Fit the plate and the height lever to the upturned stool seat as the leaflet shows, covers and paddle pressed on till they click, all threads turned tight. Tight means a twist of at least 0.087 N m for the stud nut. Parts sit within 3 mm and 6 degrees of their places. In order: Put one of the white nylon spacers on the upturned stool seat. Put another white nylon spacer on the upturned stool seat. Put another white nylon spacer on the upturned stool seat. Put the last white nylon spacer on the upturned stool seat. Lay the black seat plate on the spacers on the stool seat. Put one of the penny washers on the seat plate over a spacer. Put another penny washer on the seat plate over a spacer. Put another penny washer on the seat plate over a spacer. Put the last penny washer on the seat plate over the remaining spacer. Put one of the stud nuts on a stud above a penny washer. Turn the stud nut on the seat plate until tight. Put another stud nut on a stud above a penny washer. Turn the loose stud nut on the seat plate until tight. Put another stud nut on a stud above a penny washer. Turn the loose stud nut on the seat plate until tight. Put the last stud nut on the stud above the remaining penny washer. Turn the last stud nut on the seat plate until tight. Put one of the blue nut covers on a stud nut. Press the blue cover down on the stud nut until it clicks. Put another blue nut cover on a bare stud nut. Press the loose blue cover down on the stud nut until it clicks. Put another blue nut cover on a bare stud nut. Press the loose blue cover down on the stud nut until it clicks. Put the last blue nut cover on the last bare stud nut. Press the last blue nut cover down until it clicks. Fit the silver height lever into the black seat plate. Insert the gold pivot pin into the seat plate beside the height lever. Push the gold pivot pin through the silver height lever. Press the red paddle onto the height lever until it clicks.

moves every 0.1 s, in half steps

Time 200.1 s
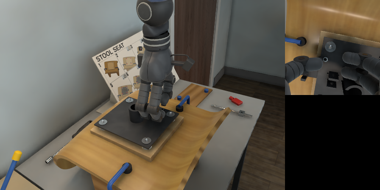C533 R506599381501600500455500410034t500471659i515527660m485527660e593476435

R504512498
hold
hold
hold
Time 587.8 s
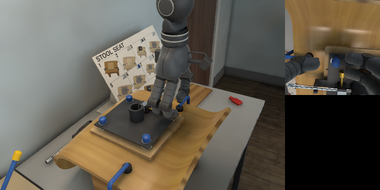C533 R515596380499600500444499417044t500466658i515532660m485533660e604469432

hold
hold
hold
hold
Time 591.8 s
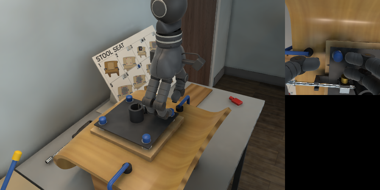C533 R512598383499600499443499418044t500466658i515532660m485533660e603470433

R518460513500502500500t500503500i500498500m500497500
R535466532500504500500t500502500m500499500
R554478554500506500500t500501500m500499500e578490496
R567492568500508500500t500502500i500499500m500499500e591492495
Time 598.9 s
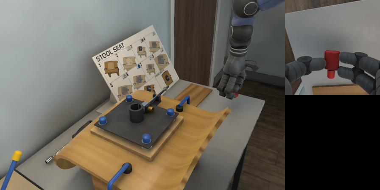C533 R581641461501600501431501427022t500476659i515521660m485521660e676505439

R437450457499450497500e448476514
R438450455501448498500e446478513
R438452455500448500500e449482512
R437450457500448500500e449484512
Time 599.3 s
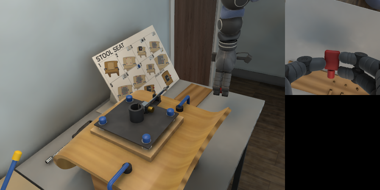C533 R568630452501600502464503407022t500476659i515521660m485521660e666499441

R437450457501448498500e446486513
R437450457501448498500e446488513
R437450457500450500500
R439450458500450500500
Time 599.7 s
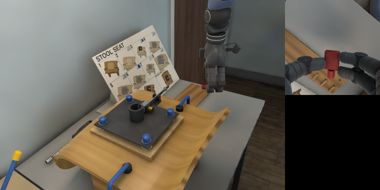C533 R556621444501600504497504400022t500476659i515521660m485521660e656496443

R439450458501448498500
R439450458501450498500
R438450455500450500500
R440450456500448500500e450502511
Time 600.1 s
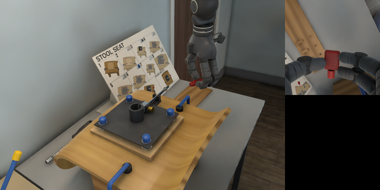C533 R541609434500600505540505408022t500476659i515520660m485521660e644492444

R439450458502448501500
R439450458502448501500
R442454460502452501500
R447458463499458502500
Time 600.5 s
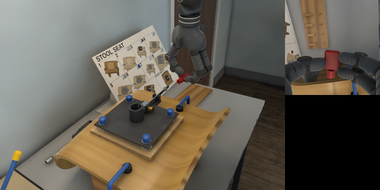C533 R528599426498600506571506430022t500476659i515520660m485521660e633491445

R458472469499466502500e460472489
R469492478500480500500e464454479
R480506486500492500500e473462482
Re491484492
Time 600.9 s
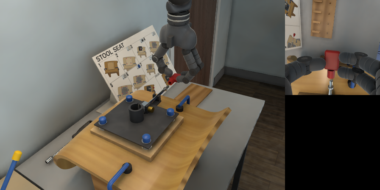C533 R520597421497600506582506443022t500476659i515520660m485521660e625484442

hold
hold
hold
hold
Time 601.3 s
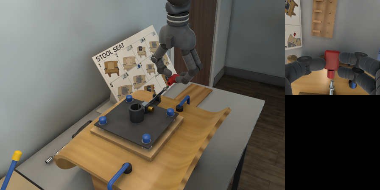C533 R520597421497600505582506443022t500476659i515520660m485521660e625483441

hold
hold
R504498498
hold
Rt500524483
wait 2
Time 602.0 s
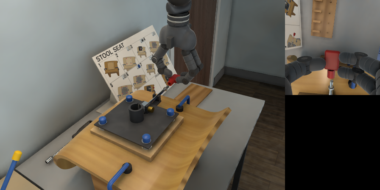C533 R520597421497600505582506443022t500476659i515521660m485521660e626483441

R503496490506502510500e518482489
R503496483511504518500e529466477
R504494481e517474482
R501498487
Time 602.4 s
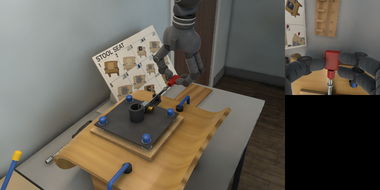C533 R520597419489599511580515442022t500476659i515521660m485521660e629478438

R496502495
R496504495
R499502495
hold
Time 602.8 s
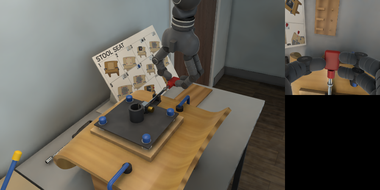C533 R519598418489599510580515442022t500476659i515521660m485521660e628478438

R501498494
R499496495
R499496495
R499498495
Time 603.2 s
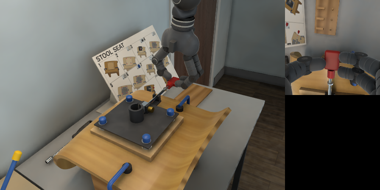C533 R519598417489599510580515442022t500476659i515521660m485521660e627478438

R500498496
hold
hold
R499498495499498502500
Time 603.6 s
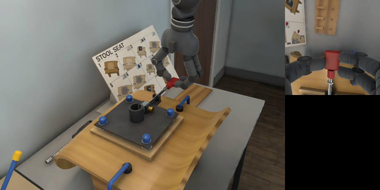C533 R519598417489599510580515442022t500476659i515521660m485521660e627478439

R496498491
R494498490
R493498489500498500500
R494498490
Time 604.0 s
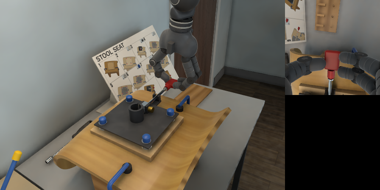C533 R517598415488599509581515443022t500476659i515521660m485521660e626479439

R496498491500498500500
R496496491
R494498490
R495498488
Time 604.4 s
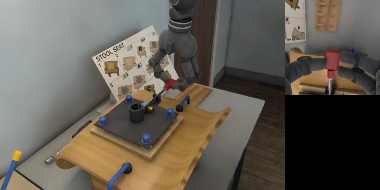C533 R517598415488599509581515443022t500476659i515521660m485521660e625479439

R494498487
R494498487
Rt500523485i500481490m500481490
R496498491
R498498492
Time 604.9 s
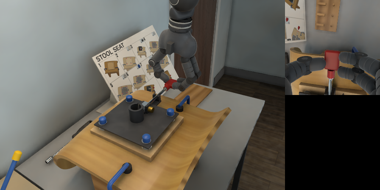C533 R517598415488599509581515443022t500476659i515521660m485521660e625479439

R499498495
hold
hold
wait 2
R500498496
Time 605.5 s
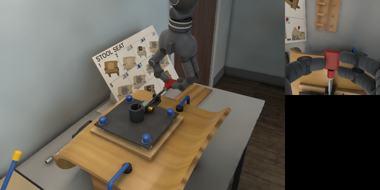C533 R517598415488599509581515443022t500476659i515520660m485520660e625479439

R503498499
R503498502
R503498502
R503498502
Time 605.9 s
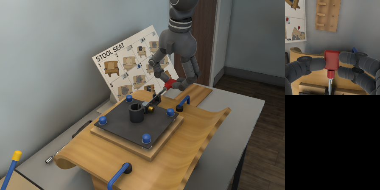C533 R517598415488599509581515444022t500476660i515520660m485520660e626479439

hold
hold
Rt500512494i500490496m500490496
Rt500501500i500499500m500499500
R504498500t500498500i500501500m500501500
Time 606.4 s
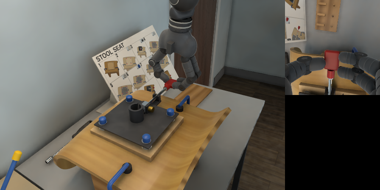C533 R517598415488599509581515444022t500475660i515520660m485520660e626479439

Rt500497499i500503500m500503500
Rt500496499i500505500m500505500
Rt500492500i500508500m500508500
Rt500492500i500510500m500510500
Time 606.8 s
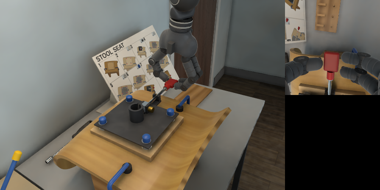C533 R517598415488599509581515444032t500471659i515525660m485525660e626479439

hold
Rt500498499m500504500
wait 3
R501496498
R501494498
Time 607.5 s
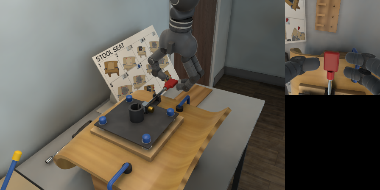C533 R517598415488599509581515444044t500465658i515533660m485532660e626479439

R504488498
R505480496
R506470494
R506460494
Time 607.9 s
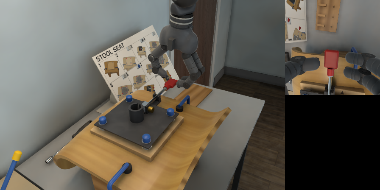C533 R517594415488599509581515444044t500465658i515533660m485532660e627477438

R505446499498500499500
R505434507494500494500
R504424516490498490500
R503418518488498489500
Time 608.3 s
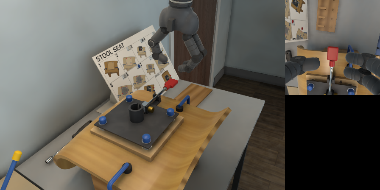C533 R519581417492600505582509444044t500465658i515533660m485532660e630472434

R503424515490498490500
R504436514492500491500
R502458508494500494500
R501480503
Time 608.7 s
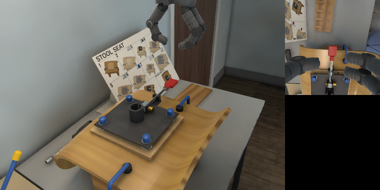C533 R519568420498600499583501444044t500465658i515533660m485532660e630465429

hold
hold
hold
R502496497
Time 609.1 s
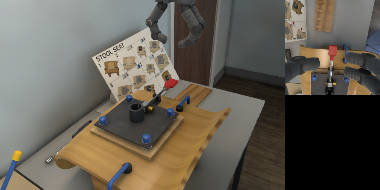C533 R519568420498600498583500444044t500465658i515533660m485532660e630465429

hold
hold
hold
hold
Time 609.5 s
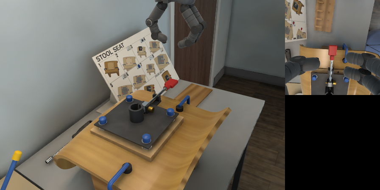C533 R519568420498600498583500444044t500465658i515533660m485532660e630465429

done
